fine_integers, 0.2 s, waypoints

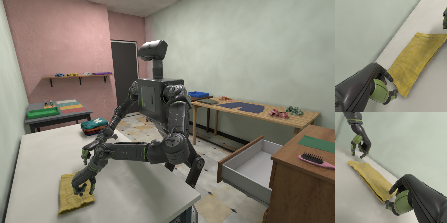R 454 -112 828, 39 32 -86, 81 32 49, 9, tips 15 30 124, 16 64 125, 6 43 74, -10 41 66, -21 39 59. L 515 154 843, 1 0 -100, -91 42 -1, 13, tips 15 -27 125, 15 -67 126, 7 -44 74, -10 -41 66, -21 -39 59. Base. Camera 566 847 1370, -56 -78 -27, -81 59 -2
45433,-11173,82819,15808,24171,7532,866,1512,2982,12426,1561,6364,12502,642,4331,7410,-989,4057,6608,-2103,3935,5934,51465,15374,84314,-16830,26396,-52,1291,1501,-2731,12463,1524,-6689,12581,655,-4355,7442,-975,-4062,6601,-2146,-3910,5949,0,0,0

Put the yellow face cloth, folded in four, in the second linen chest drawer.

45557,-11231,84892,15609,25490,5738,929,1515,2984,12425,1552,6355,12502,638,4326,7413,-992,4055,6618,-2145,3946,5857,50423,16461,86288,-16986,26321,-35,1357,1494,-2748,12461,1499,-6733,12581,650,-4363,7461,-982,-4077,6451,-2078,-3942,5886,12,64,1
